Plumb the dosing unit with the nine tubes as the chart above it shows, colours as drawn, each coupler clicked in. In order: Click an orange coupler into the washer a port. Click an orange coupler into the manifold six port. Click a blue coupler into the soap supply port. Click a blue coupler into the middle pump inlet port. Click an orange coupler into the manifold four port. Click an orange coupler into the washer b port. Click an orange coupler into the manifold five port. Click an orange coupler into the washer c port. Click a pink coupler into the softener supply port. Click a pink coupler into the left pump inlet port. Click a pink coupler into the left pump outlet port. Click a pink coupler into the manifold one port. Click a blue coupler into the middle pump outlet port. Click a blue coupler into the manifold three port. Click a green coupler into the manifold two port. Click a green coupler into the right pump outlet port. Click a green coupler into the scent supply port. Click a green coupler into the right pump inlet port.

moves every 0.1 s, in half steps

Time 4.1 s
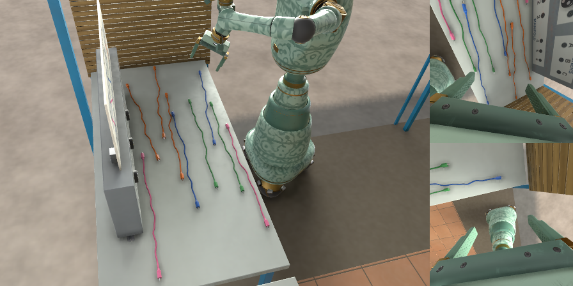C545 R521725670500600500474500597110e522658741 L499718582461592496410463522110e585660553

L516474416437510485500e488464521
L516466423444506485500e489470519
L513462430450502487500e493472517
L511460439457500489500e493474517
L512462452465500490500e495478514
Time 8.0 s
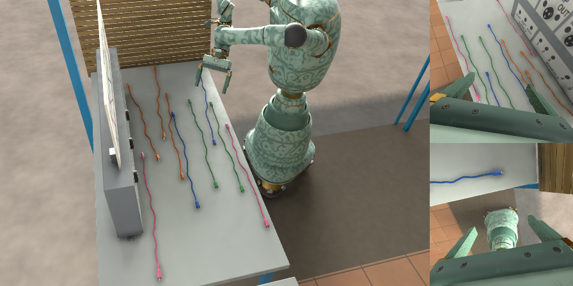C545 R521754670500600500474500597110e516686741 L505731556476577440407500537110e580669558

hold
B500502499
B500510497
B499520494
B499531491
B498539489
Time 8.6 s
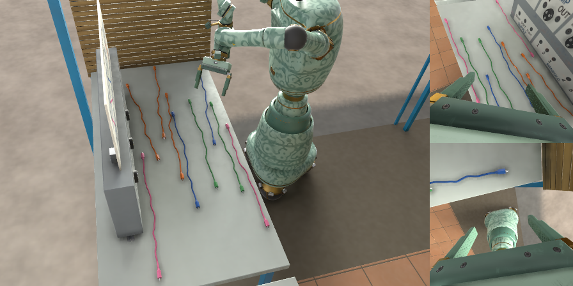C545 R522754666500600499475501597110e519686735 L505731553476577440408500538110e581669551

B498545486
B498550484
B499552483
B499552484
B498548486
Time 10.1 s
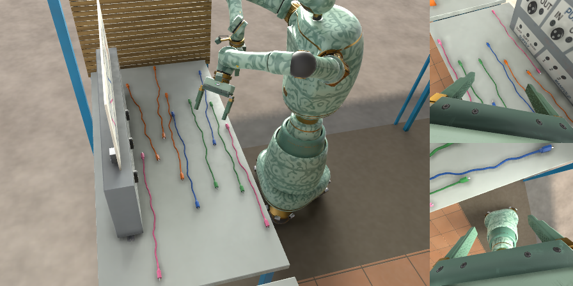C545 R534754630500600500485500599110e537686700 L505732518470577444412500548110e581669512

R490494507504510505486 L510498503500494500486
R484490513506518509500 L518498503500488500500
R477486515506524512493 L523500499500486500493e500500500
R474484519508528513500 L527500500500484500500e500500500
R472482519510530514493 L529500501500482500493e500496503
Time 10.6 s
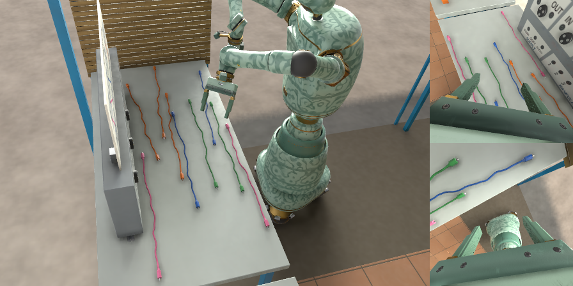C545 R529751633492599506504495600089e538682700 L510731518476577441407500538089e581669512

R472482519510530514500 L529498501500482500500e499496504
R473482520508530516493 L529498501500482500493
R473482520510530517500 L529498501500480500500
R472480522511530515493 L529498501500480500493
R472482522510530514500 L529500501500482500500
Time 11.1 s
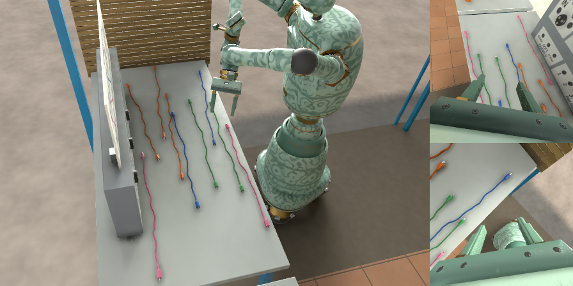C545 R521746639481596519534488593068e540677698 L518731519486577437402500521068e581667513

R473482520508530516493 L529500501498482499493
R473480520508530516500 L528500503498482499500
R473480520510530514493 L528498503500482500493
R475482521510530514500 L529498501500482500500
R473480520508530516493 L529500501500482500493
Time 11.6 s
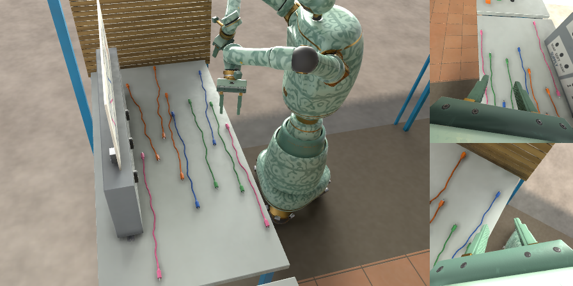C545 R513741645476591533561488578054e541672694 L526731519498576436400500504054e582666514

R475480521508530516500 L528500503500482500500
R475480521511530515493 L528498503500482500493
R475480521511530515500 L530498502500482500500
R475482521510530514493 L529500501500480500493
R475480521508530516500 L528500503501480498500
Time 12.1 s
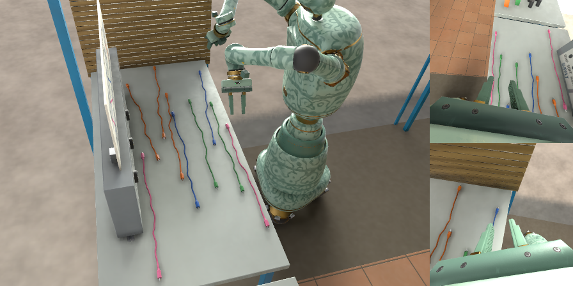C545 R506736651476584548582492556033e542668689 L533731519509577436401499486033e583665514

R476480520508530516497 L529498504501482498497
R476482520510528514500 L528498503500484500500
R480482518508526513500 L525498503500484500500
R485486514506520509500 L519498501500488500500
R491492509505512506500 L513498502500492500500
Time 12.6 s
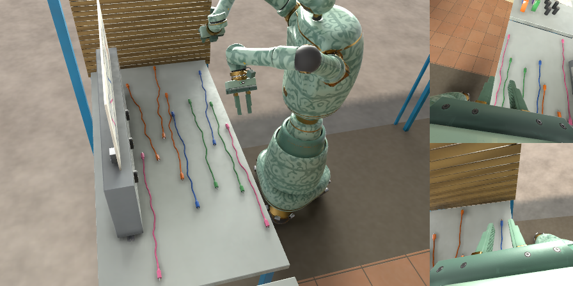C545 R500732656480578560594499533030e543666683 L540731520518577439404500471030e584665513

R497494505502506504500
hold
hold
hold
R501500498
B502501500
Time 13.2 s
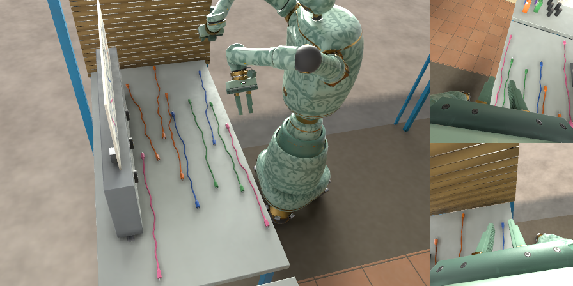C545 R500731656480577561595500531030e543666683 L540731520519577439405500470030e584665513

B505503499
B507505498
B509507498
B512509498
B514510497
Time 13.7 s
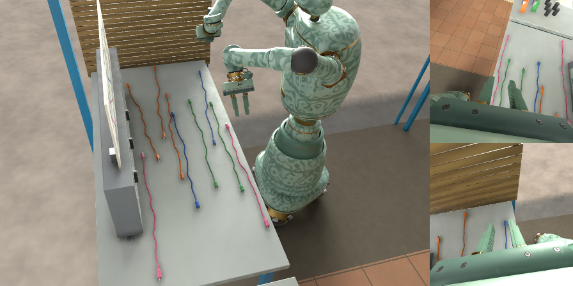C545 R496731653481577561595500530030e540666679 L536731517519577439404500470030e580665509

B515511497
B517512497
L503500500 B519513496
B520514496
B521516496
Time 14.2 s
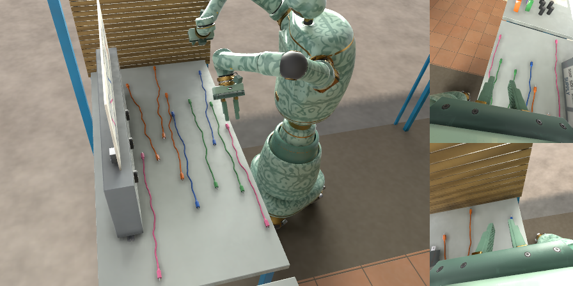C545 R488731647482577561596500529030e532666672 L526731510518577439404500472030e570665502

B523517495
B524517495
B524517495
B525517495
B525518495
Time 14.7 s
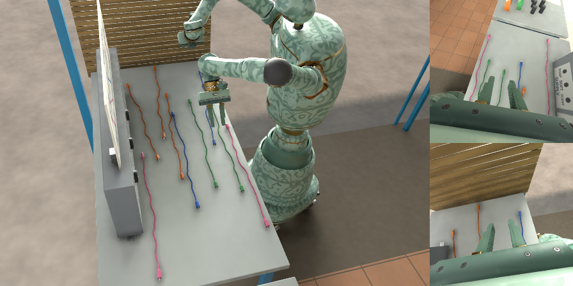C545 R477731638483577562596500527030e521666663 L512731501517577438404500473030e556665492

B525518495
B525518495
B524517495
B523517495
L502498501 B523516496
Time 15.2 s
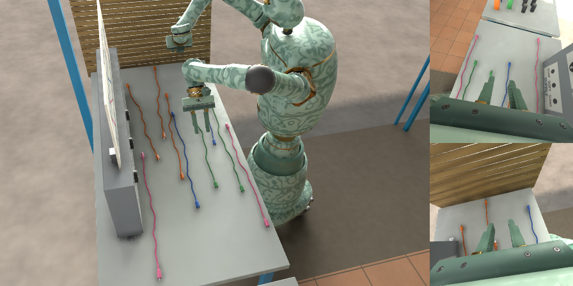C545 R465731630484577562597500525030e510666654 L498731492516577438403500475030e541665482

B521515496
B520514496
B519513496
B517512496
B515511497
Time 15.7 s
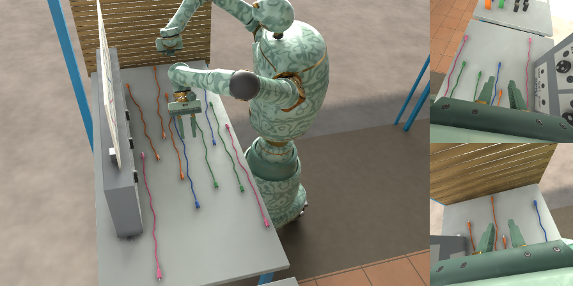C545 R455731623485577562597500524030e501666647 L486732485515577438403500477030e530665474

B513510498
B511508498
B508506498
B506504499
B504503499
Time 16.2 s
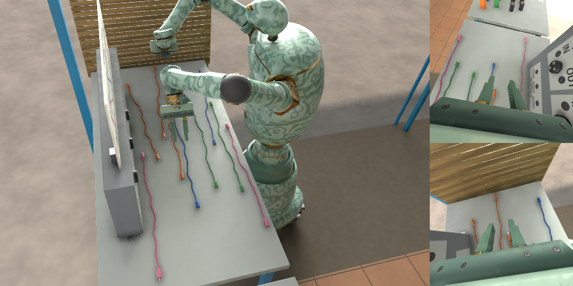C545 R451731620485577563597500523030e496666643 L481731481514577438403500477030e524665470

hold
hold
hold
hold
hold
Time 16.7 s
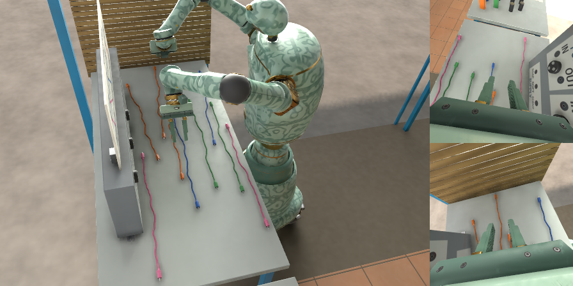C545 R450731620485577562597500523030e496666643 L480731481514577438403500478030e523665470

R501516498 L502516501
R502536497 L501536506
R500562493 L499562509
R501584488 L499584512
R504600488500498500500 L499600512500498500500
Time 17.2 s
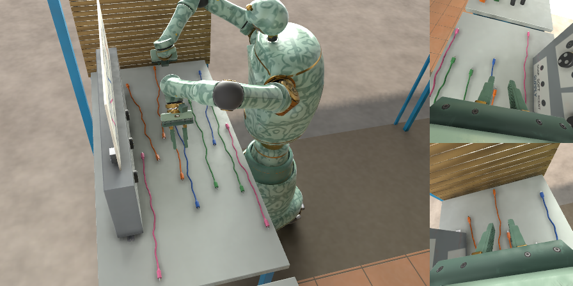C545 R450744618485577563597500523030e492674641 L480744483514577437403500477030e517672470

R504606488 L501606513
R503602490 L501602513
R503594490 L501592513
R504572491e485556490 L502572511
R502546494e491542496 L501546506502500501500
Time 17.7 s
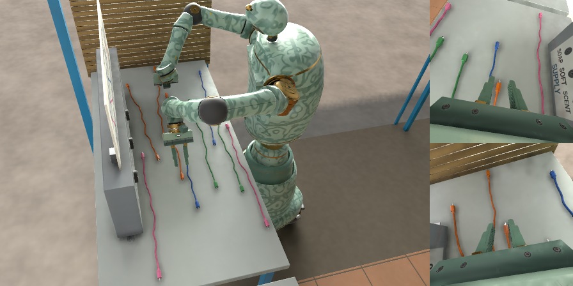C545 R451770615485576563597500523030e485691637 L479770486515576437403500477030e508689472

R502522497e497518498 L502522504
Re500502500
hold
hold
hold
hold
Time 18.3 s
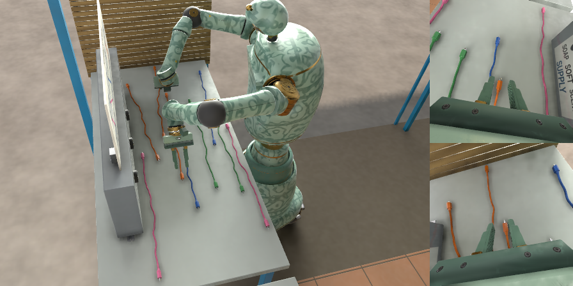C545 R451773615485577563597500523030e485694636 L480773486515577438403500477030e507691472

hold
hold
R502498501
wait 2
R502510501 L501510498500500500492
R504524505500504500500 L500522497500502500490
R505536506500506500500 L498534496500504500500
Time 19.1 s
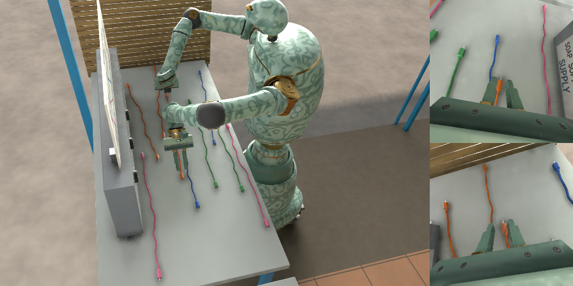C545 R452777616486577563598500521030e485696637 L479777486514577438403500477020e507692473

R505542506500504500500 L497538498
R503538502500502500500 L500536500500502500500
R502530501 L502530501
R502524501 L500522500
R502516501 L502514501
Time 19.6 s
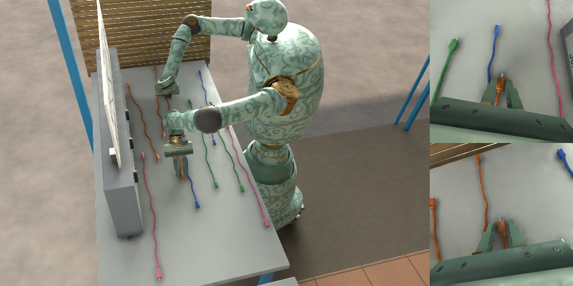C545 R452786616487576563598500520030e484702635 L479785486514577437402500479020e505699474

L502506501
R500500500
hold
hold
R503500500500500500470 L501500498500500500480
hold
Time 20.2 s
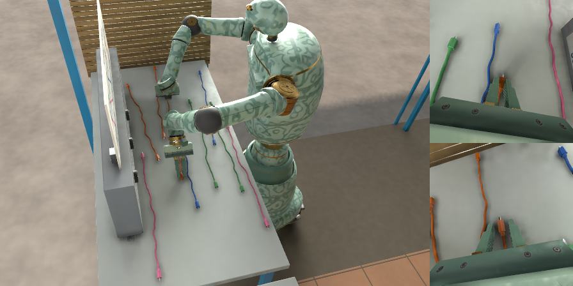C545 R452787616487576563598500520030e484703635 L479786486514577437402500479011e505699474

R500498500
hold
hold
hold
L502498501e501504498
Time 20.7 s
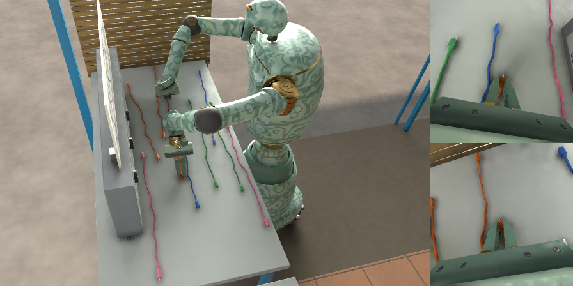C545 R452786616487576563598500520012e484703635 L479786486514577437402500479011e505699474

R502488501 L502488501e503498495
R503476500 L500476500500502500500
R501460498500494500500 L499460502500508500500
R501444496500488500500 L498444503500514500500
R500436493500480500500 L495436507500522500500
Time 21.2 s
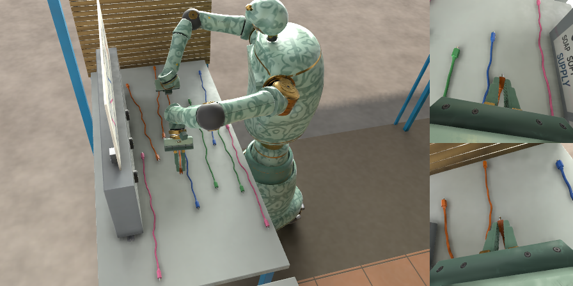C545 R452776615483577562596500527012e485696637 L478776486508577437401500487011e507693472

R500436490500474500500 L494436508500530500500
R501438488500470500500e511452515 L492436511500534500500
R502438484500468500500e513452516 L490436515500536500500
R506438477500466500500e516452512 L486438517498536499500
R513438472500466500500 L482440519498536499500
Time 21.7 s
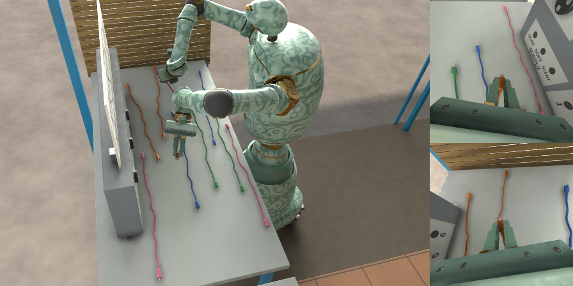C545 R453759610465577554584500555012e488682641 L475759490487577437402501520011e512679471

R516438467500464500500 L479442522500538500500
R518440464501464498500 L480442525502536501500
R518442461501466498500 L478442524500536503500
R517442463500466500500 L478442524499536502500
R517442463500464500500 L479442527500536500500
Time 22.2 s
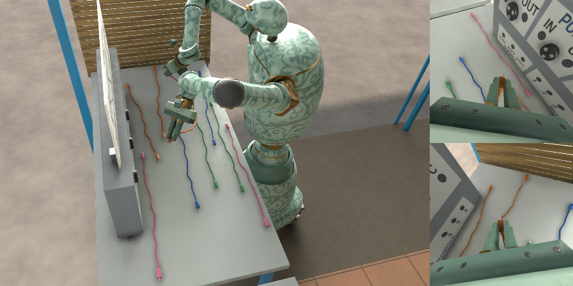C545 R457743600449577539560500580012e494669642 L469743496466577445415500553011e519669471

R517446466500464500500 L479444529500536500500
R507456473500464500500 L481452540500536500500
R496472482500464500500 L483464554500532500500
R482490494498464499500 L483476572500530500500
R473502503498464499500 L485484583500530500500
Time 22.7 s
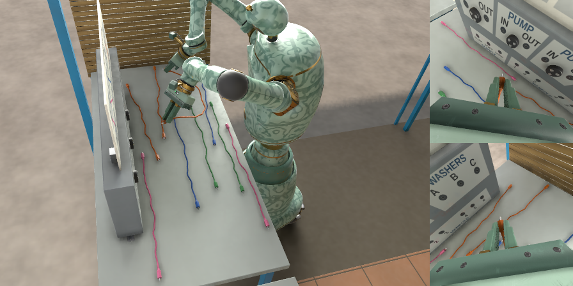C545 R457735595439577521533500595012e498664649 L465733509452577457434500575011e522663473

R470510508500462500500 L488490590500530500500
R468510507500464500500 L489490591502528501500
R471512506500464500500 L489490591503528500500
R471510506499464502500 L488490590503530500500
R471510506499464502500 L488492590502530501500
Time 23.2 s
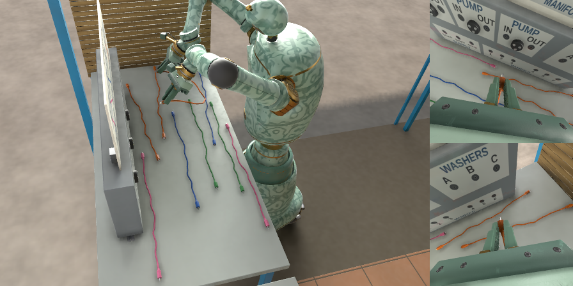C545 R448738597436577499498500600012e499671663 L461730534442577472457500590011e515662485

R469514505498466499500 L488492585500528500500
R466524503498472499500 L487494567500522500500e478510531
R462536498500478500500 L485496546502516501500
R455550490500488500500 L480500520502510501500
R452562485 L479504505
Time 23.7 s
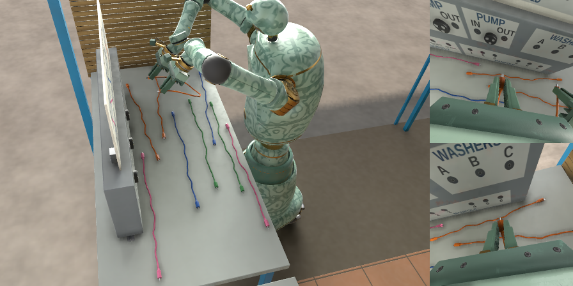C545 R436748596438577484475500597012e497680668 L456729550438577484475500597011e510664493

R450566484 L479506495
R449566486 L477506494
R453564486499500502500 L480504493
R458560487 L482504494
R468544490 L486502495
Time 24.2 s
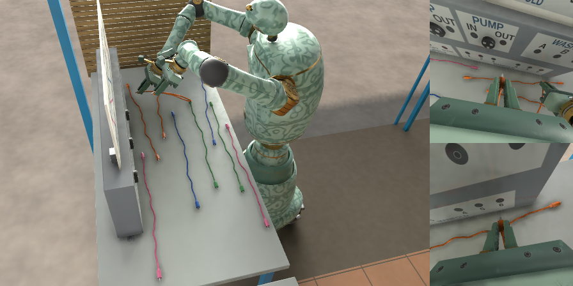C545 R423766593438577484474500597012e489693660 L450731548438577484474500597011e508666493

R479526492 L490500497
R491512496
R498502499
L503500500
hold
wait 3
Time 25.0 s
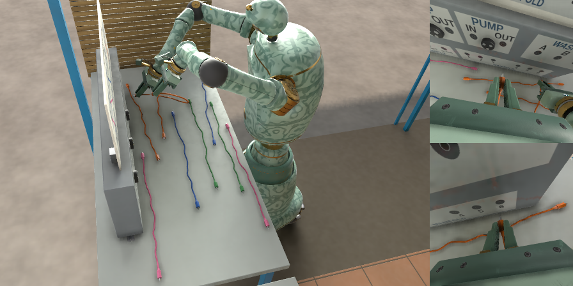C545 R421769592438577484475500597012e488696658 L449731548438577484474500597011e508666493

R487500501
R473502500
R468502500
R471500496
R475498494
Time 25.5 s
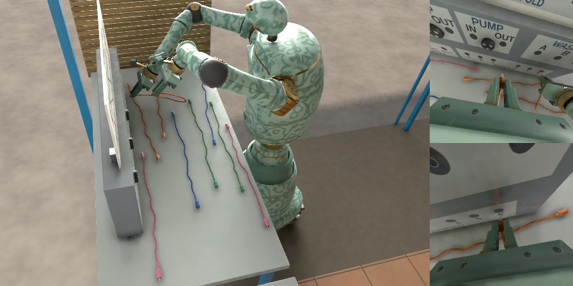C545 R414769592438577484475500597012e487698655 L449731548438577484474500597011e508666493

R477498494
R479498495
R480498493
R477498494
R471498492
